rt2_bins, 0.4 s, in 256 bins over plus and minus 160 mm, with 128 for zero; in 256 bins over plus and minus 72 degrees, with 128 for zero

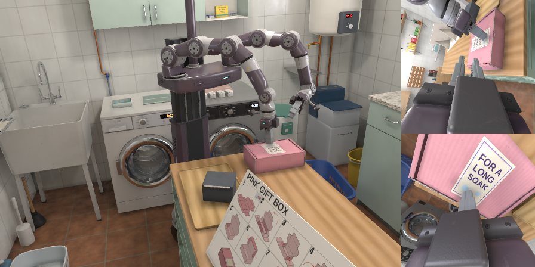R 514 41 93, 7 3 -100, 40 -92 0, 0. L 499 204 186, 33 -89 -30, -40 16 -90, 18. Base. Camera 1511 -970 746, -78 49 -39, 55 83 -6

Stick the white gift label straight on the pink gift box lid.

0 128 128 120 128 128 128 255 128 128 128 128 128 128 205 128 128 128
